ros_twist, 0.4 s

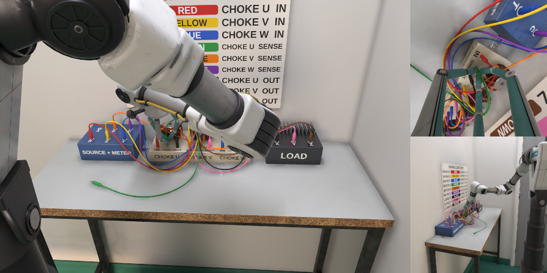R 557 -271 78, 35 -10 -93, 91 -20 37, 5, tips 0 -10 198, 6 6 199, -7 5 199. Base. Camera -383 -293 616, 86 -10 -50, -14 -99 -3

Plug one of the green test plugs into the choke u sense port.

twist: {linear: {x: 0.000, y: -0.002, z: -0.006}, angular: {x: 0.00, y: 0.00, z: 0.00}}
gripper: {position: 0.009}
thumb: {thumb_x: 0.000, thumb_y: 0.000, thumb_z: 0.000}
index: {index_x: 0.000, index_y: 0.000, index_z: 0.000}
middle: {middle_x: 0.000, middle_y: 0.000, middle_z: 0.000}
cmd_vel: {linear: {x: 0.000, y: 0.000}, angular: {z: 0.000}}
